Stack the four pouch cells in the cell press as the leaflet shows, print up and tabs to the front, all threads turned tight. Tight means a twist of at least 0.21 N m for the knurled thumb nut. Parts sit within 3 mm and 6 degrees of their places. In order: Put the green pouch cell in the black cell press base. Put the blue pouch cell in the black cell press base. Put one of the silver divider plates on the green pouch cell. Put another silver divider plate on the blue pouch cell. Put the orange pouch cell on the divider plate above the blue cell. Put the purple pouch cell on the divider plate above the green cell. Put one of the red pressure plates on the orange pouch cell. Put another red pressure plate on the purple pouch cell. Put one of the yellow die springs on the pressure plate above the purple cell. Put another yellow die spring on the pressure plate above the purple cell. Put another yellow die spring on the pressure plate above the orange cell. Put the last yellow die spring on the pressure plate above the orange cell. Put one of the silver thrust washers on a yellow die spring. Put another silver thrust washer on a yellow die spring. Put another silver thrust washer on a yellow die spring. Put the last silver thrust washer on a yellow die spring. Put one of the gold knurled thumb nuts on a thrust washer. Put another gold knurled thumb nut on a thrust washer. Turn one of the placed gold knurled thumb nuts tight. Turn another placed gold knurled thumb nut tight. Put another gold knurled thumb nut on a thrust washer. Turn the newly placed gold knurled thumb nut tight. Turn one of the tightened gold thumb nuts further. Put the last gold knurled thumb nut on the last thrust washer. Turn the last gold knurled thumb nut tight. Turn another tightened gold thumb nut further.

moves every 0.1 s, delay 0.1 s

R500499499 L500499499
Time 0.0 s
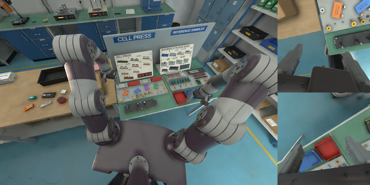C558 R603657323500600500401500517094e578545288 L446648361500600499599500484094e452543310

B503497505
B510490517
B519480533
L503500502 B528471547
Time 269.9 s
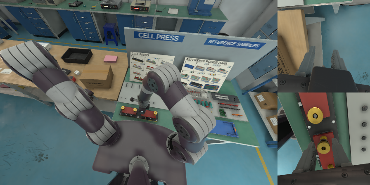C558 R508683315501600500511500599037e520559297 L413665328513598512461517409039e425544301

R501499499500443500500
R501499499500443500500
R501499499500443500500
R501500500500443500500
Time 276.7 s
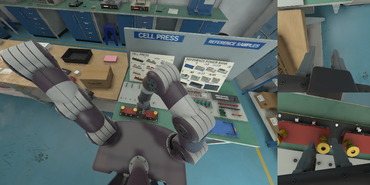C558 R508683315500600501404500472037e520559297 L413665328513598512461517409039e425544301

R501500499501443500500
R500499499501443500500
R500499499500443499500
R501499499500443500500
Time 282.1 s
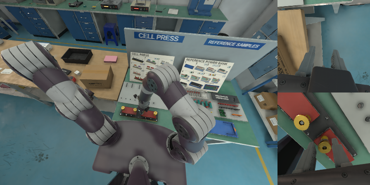C558 R508684314501600499561500579037e520560298 L413666328513598512461517409039e425544301

R501499499500444500500
R501500499500443500500
R501500499500443500500
R501499499500443500500
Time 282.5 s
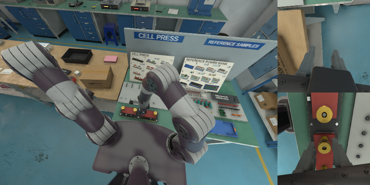C558 R508684314501600500488501599037e520560298 L413666328513598512461517409039e425544301

R501499499500443500500
R501499499500443500500
R501499500500443500500
R500500500500443500500
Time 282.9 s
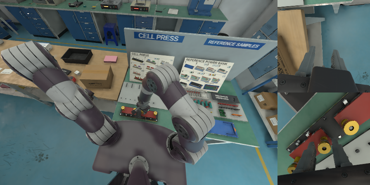C558 R508684314501600500417501555037e520560298 L413666328513598512461517409039e425544301

R500500500500443500500
R501499499500443500500
R501499499501443500500
R501499499501443500500
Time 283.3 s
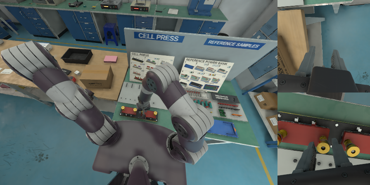C558 R508684315500600500404500472037e520560298 L413666328513598512461517409039e425544301

R501499499500443499500
R500500499500443499500
R500500499500443500500
R501499499500443500500
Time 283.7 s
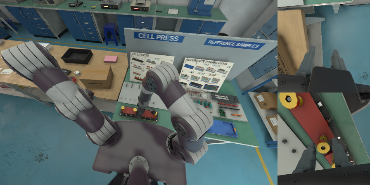C558 R508684315500600501459501409037e519560298 L413666328513598512461517409039e425544301

R501499499500443500500
R501499499500443500500
R501499499500443500500
R501500499501443500500
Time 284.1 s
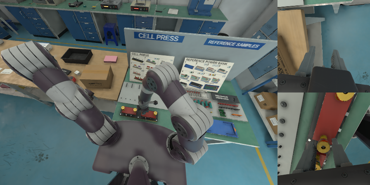C558 R508684315499600500543500410037e520560298 L413666328513598512461517409039e425544301

R501500499501443500500
R501499499500443500500
R501499499500443500500
R501499499500447500484
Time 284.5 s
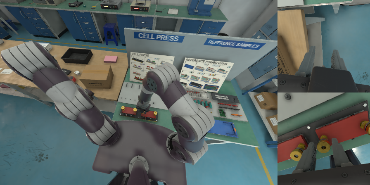C558 R508684314500600499597500475037e520560298 L413666328513598512461517409039e425544301

R500499499500467500500
hold
R500499499500499500493
hold
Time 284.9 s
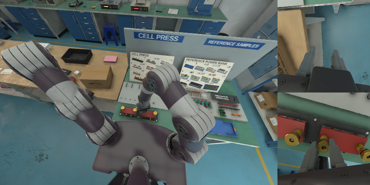C558 R508684314500600499597500525025e520560298 L413666328513598512461517409039e424544301

hold
hold
R500499499501526501500
R500500499501551501500
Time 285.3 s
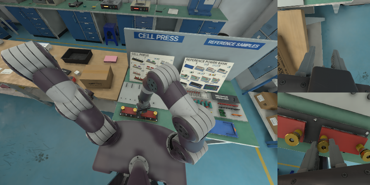C558 R508684314500600499598500521025e520560298 L413666328513598512461517409039e425544301

R500500499500559501500
R500500499500559501500
R500500499500560501500
R500500499500559501500
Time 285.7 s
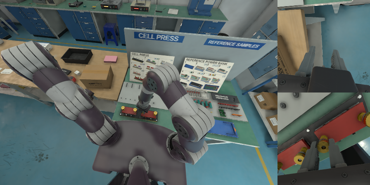C558 R508684315499600500578500437025e520560298 L413666328513598512461517409039e425544301

R500500499500559501500
R501500499500559501500
R501500499500559501500
R501500499500559501500
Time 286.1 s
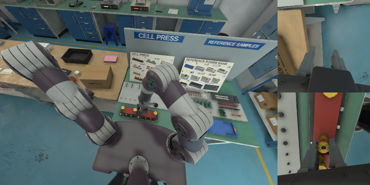C558 R508684315499600501500501400025e520560298 L414666328513598512461517409039e425544301

R501500498500559500500
R501500498500560500500
R501500498500560501500
R501500498500559501500
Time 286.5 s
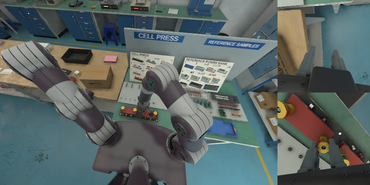C558 R508684315500600501422501438025e519560298 L413666328513598512461517409039e425544301

R501500497500559500500
R501500497500559500500
R500500497500559501500
R500500497500559501500
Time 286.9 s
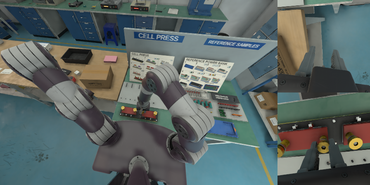C558 R508684315501600501403501522025e519560297 L413666328513598512461517409039e425544301

R500500497500559501500
R500500497500559501500
R499500497500560501500
R499500497500559501500
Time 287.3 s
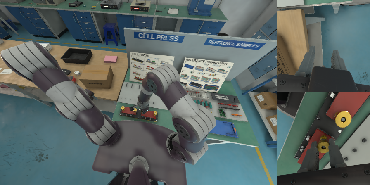C558 R508684315502600500457501590025e520560297 L413666328513598512461517409039e425544301

R499500498500559501500
R499500498500558501500
R499500498501548501500
R499500498501536501512
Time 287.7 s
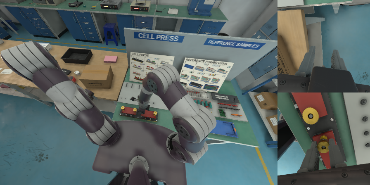C558 R508684315501600499541501591025e520561297 L413666328513598512461517409039e424544301

R499499498500520501500
hold
R501499500
R501500500500496500500
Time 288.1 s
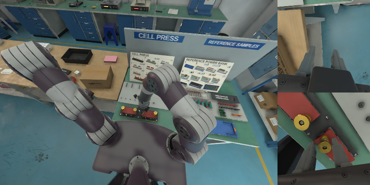C558 R508684314500600499562501578037e521560297 L413666328513598512461517409039e425544301

R501500500500476500500
R501499499501454500500
R501499499501445500500
R500499499500443500500
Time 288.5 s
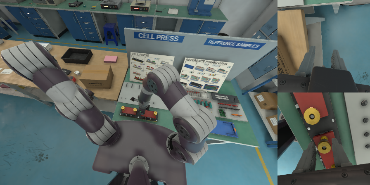C558 R508684314501600499521500598037e520561297 L413666328513598512461517409039e425544301

R501499499500443500500
R501499499500443500500
R501500500500443500500
R501500500500443500500
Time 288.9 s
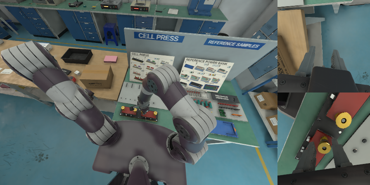C558 R508684314501600500438501579037e520560297 L413666328513598512461517409039e425544301

R501499499500444500500
R501499499500443500500e497498503 Le500500499
R500500499500443500500
R500500499500443500500
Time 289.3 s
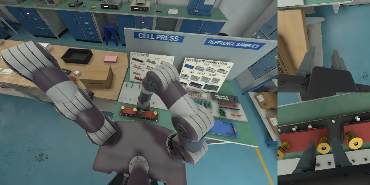C558 R508684315500600500400500504037e520560298 L413665328513598513461517409039e425544301

R501499499501443500500
R501499499501443500500
R501499499500443499500
R501500499500443499500
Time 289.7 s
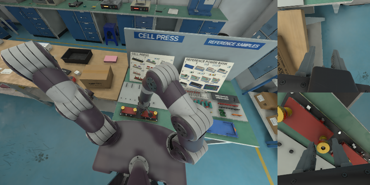C558 R508684315500600501432500427037e520559298 L413665328513598512461517409039e425544301

R500500499500443500500
R501499499500443500500
R501499499500443500500
R501499499500443500500
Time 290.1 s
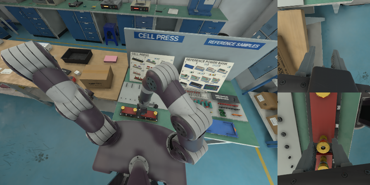C558 R508684314499600500512500401037e520560299 L413665328513598512461517409039e425544301

R501499499501443500500
R501499499501443500500
R501500499500443500500
R501500499500443500500
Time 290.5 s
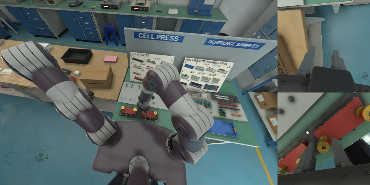C558 R508684315499600500584501445037e520560298 L413665328513598512461517409039e425544301

R501499499500443500500
R500499499500447500484
R500499499500467500500
hold
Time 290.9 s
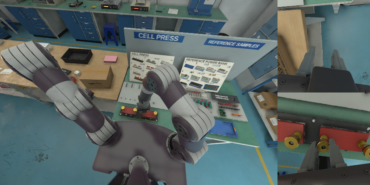C558 R508684314500600499598500521025e520560298 L413665328513598512461517409039e425544301

R500499500501499501493
hold
hold
R500499500500500500500
hold
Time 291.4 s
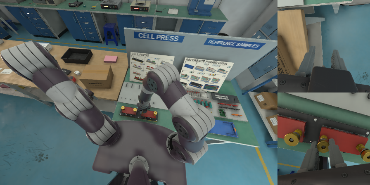C558 R508684314500600499597500525025e520560298 L413665328513598512461517409039e425544301

hold
R499499500500526500500
R499499500500551500500
R500499500500559500500
R500499500500560500500
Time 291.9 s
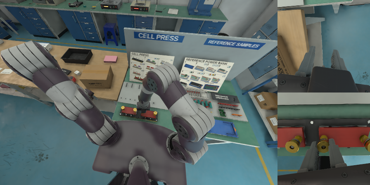C558 R508684314500600499599500489025e520560298 L413665328513598512461517409039e425544301

R500499500500560500500
R501499500500559500500
R501499499500559500500
R501499499500559500500
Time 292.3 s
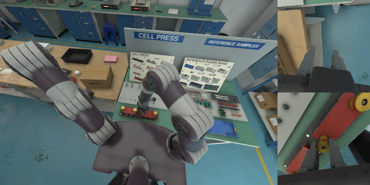C558 R508684315499600500553500415025e520560299 L413665328513598512461517409039e425544301

R501499499500559500500
R501499498500559500500
R501499498500559500500
R501499497500560500500
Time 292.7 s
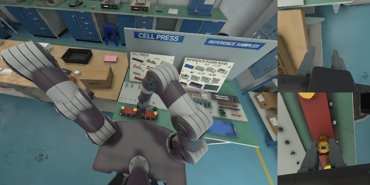C558 R508684315500600500467500406025e520560298 L413665328513598512461517409039e425544301

R501499497500559500500
R501499497500559500500
R501499497500559500500
R501499496500559500500
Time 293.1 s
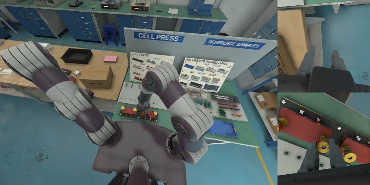C558 R508684315500600501406501467025e519560298 L413665328513598512461517409039e425544301

R500499496500552500500
R500499496500544500500
R499499496500541500500
R499499497500539501500
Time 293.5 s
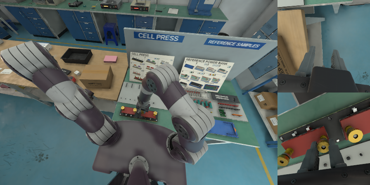C558 R508684315501600500410501543025e519560297 L413665328513598512461517409039e424544300

R499499497500529501500
R499499497500519501500
R499499497500515501500
R499499497500514501500
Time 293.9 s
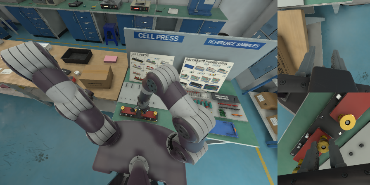C558 R508684315501600500437501578025e519560297 L413665328513598512461517409039e424544301

R498499497500513501500
R498499497500514501500
R498499497500514501500
R498499497500514501500
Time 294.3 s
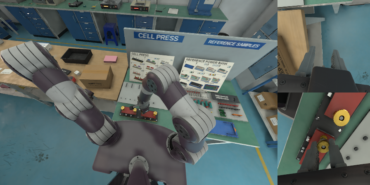C558 R508684315501600500455501589025e519560297 L413665328513598512461517409039e424544301

R498500497500514500500
R498500497500514500500
R498500498500513501500
R498500498500513501500
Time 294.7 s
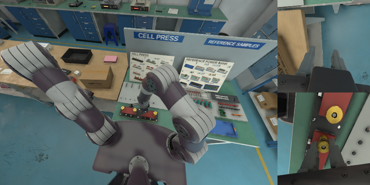C558 R508684315502600500474501597025e519560297 L413665328513598512461517409039e424544301

R498500498500514501500
R498500498500514501500
R498500498500514501500
R498500498500514501500
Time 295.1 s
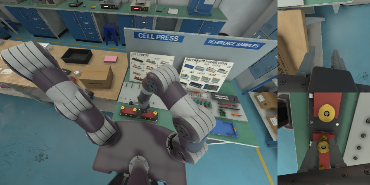C558 R508684315502600499493501600025e519561297 L413665328513598512461517409039e424544301

R498500498500514501500
R498500498500514501500
R498500498500514501500
R498500498500514501500
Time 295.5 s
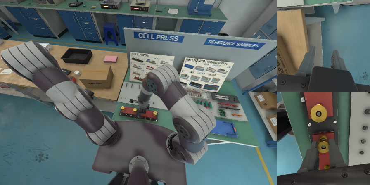C558 R508684315502600499513501599025e520561297 L413665328513598512461517409039e424544301

R498500499500514501500
R498500499500514501500
R498500499500515501500
R498500499500515501500
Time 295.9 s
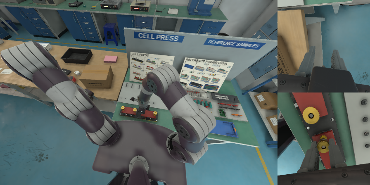C558 R508684315502600499533500594025e520561297 L413665328513598512461517409039e424544301

R500499499500499500500
hold
hold
hold
